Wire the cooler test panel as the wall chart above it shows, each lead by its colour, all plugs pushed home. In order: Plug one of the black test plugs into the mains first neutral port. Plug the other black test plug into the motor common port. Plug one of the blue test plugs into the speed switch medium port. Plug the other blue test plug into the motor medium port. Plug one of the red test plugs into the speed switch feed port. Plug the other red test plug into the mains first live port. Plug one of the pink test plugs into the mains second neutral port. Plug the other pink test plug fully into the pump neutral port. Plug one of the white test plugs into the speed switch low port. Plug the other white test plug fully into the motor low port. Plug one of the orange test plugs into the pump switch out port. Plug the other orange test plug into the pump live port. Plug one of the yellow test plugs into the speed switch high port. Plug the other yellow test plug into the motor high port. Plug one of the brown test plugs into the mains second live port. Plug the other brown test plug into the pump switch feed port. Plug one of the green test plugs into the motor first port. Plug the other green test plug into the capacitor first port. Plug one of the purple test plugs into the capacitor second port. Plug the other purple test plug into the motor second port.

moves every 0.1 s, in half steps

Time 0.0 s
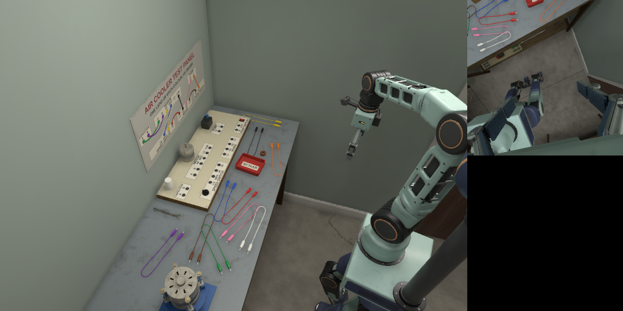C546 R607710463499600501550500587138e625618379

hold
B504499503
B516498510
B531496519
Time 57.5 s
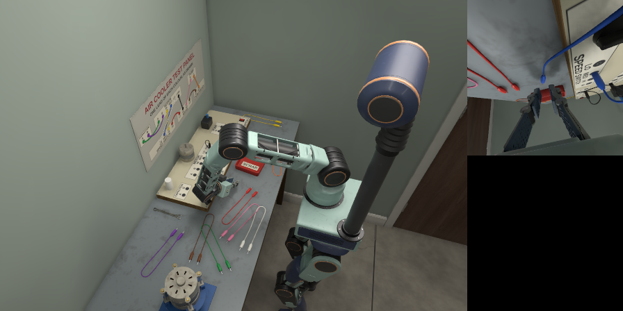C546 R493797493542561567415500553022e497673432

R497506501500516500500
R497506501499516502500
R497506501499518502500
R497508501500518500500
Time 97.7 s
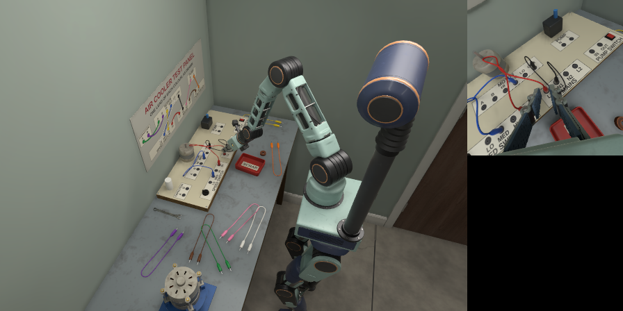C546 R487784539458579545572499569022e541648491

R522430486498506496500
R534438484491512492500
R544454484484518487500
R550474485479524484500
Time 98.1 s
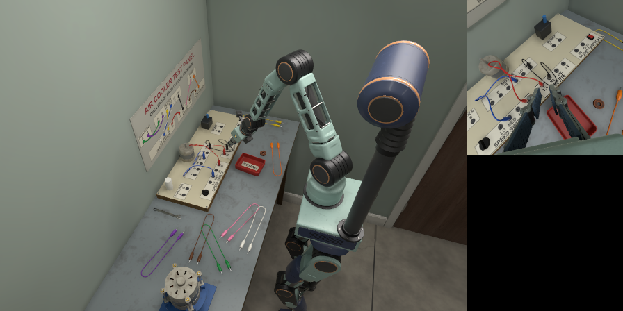C546 R495772536468585542579500561022e546636478

R546486485477526485522
R543490485477526485500
R540492479475526483500
R533494469476526486500
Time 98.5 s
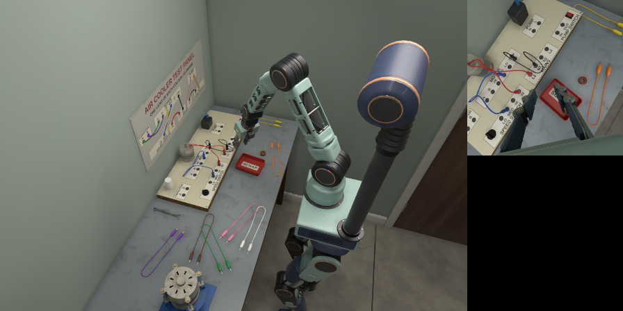C546 R504769531484594530589501545044e540633465

R523500458476528486500
R517504449474528488500
R507506440473526490500
R501510433473526490500
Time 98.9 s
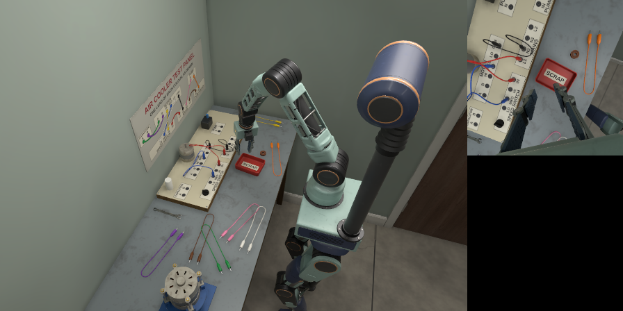C546 R506770519496599513597501526044e534634459

R495512427472526491500
R488512420473524494500
R484514415473524497500
R480516410472526498500
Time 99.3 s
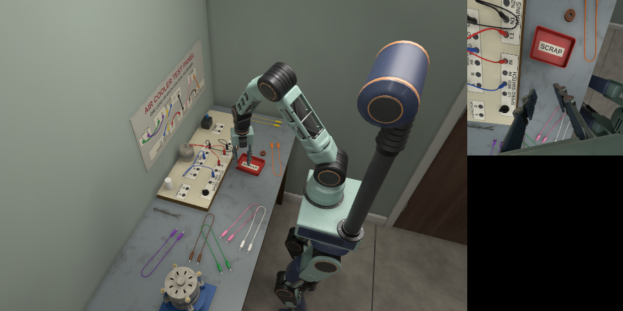C546 R504773501501600493600500507044e530636457

R477518408471526500500
R477518408471526500500
R476516405471526500500
R475516407472526503500
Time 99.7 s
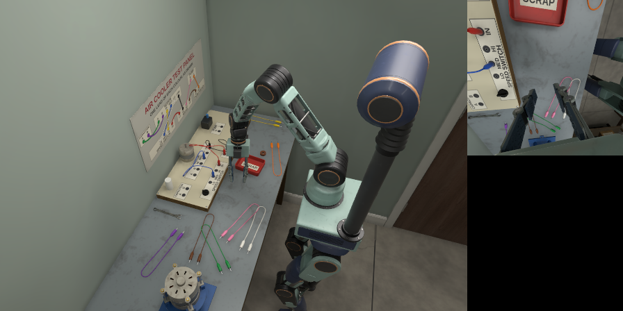C546 R498777481497596472599499487044e527638457

R474516409472526506500
R475516407471526507500
R475516407473524508500
R475516407473526508500
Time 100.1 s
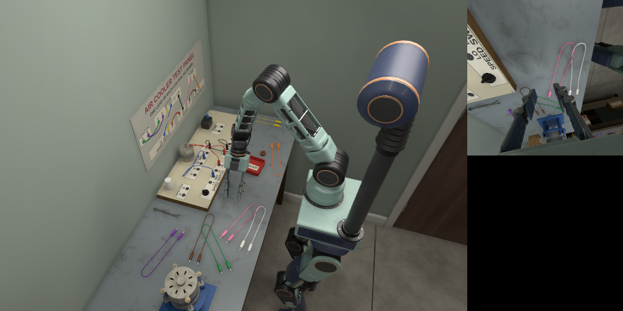C546 R493781461486588455595499469044e526640461

R475516407473526511500
R474514409475526512500e488520526
R475518411474526514500e483528529
R478520418476526515500e477540538
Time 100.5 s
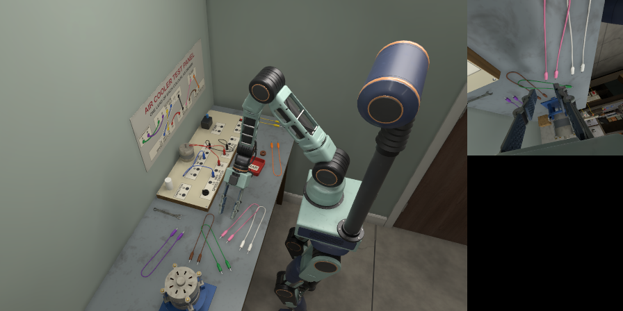C546 R487784441469576444587499451044e524644466

R482528433476526515500
R487534455478524514500
R491538475484520513500
R497536491488516511500
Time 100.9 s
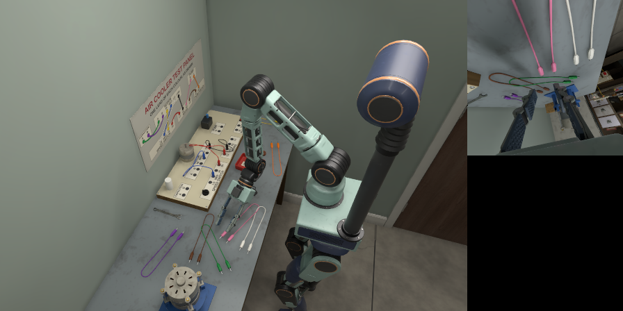C546 R485792432452564440578499437044e517657476

R500524500493510507500
R500512500
R500502500
hold
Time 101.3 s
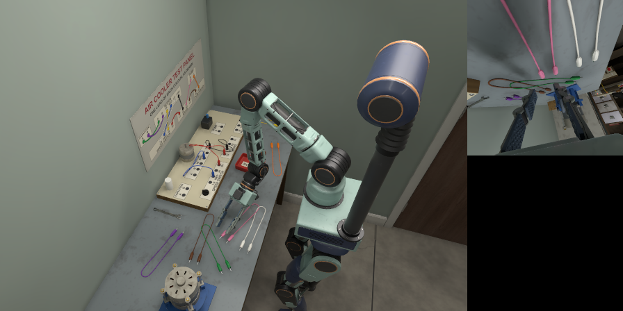C546 R485794432449562440576500435044e515664480

R502500501500500500500
R503508502500498500478
R507520504
R506528506500496500500
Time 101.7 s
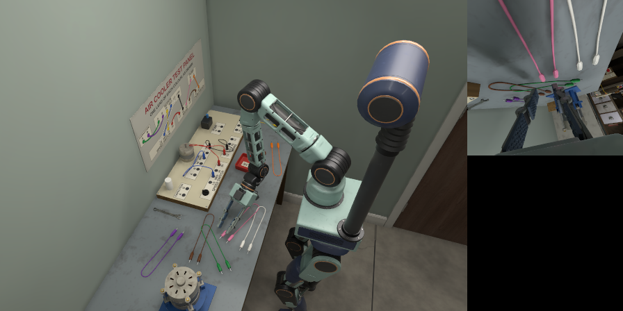C546 R486797432450562439577500436030e514665481

R506530506
R502528504
R503524499
R500516500
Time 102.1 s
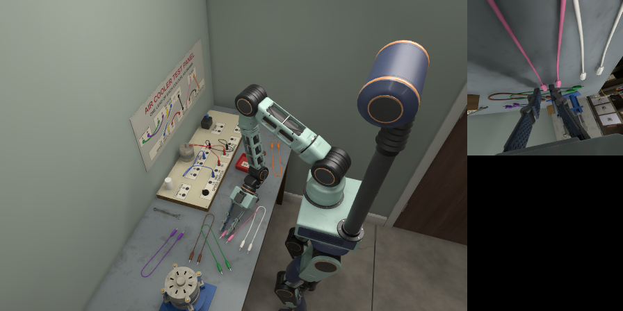C546 R486803433450562439578500437022e512672483

hold
R500502500
R500500500500500500478
R500500500
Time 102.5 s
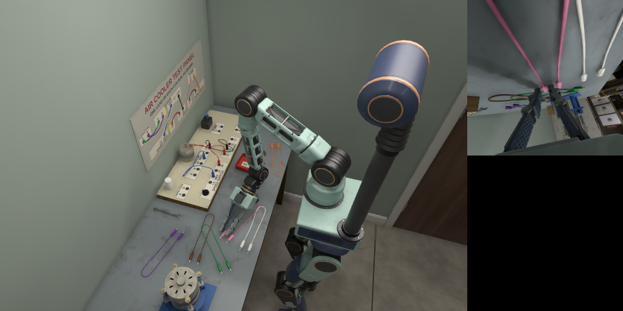C546 R486803433450561439578500437014e512673484

R500500500
hold
hold
hold
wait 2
